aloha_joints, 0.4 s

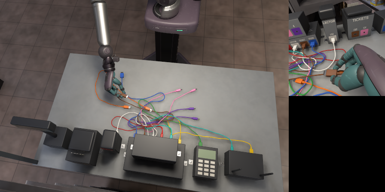R joints 92 84 58 107 -26 5 -12, 502 -174 887, 28 65 -70, 92 -39 1, 4, tips 12 33 124, 16 59 126, 6 45 62, -10 43 56, -22 42 51. Torso joints 755. Base. Camera 942 98 1950, -38 -13 -91, -17 98 -7
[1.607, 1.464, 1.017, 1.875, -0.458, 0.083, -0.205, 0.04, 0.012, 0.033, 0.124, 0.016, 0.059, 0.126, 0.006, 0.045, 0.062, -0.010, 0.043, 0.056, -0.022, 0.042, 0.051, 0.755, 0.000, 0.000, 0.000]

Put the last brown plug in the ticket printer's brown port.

[1.473, 1.286, 0.861, 2.046, -0.161, -0.514, -0.036, 0.00, 0.016, 0.051, 0.118, 0.019, 0.040, 0.119, 0.006, 0.046, 0.062, -0.011, 0.043, 0.056, -0.022, 0.042, 0.050, 0.755, 0.000, 0.000, 0.000]
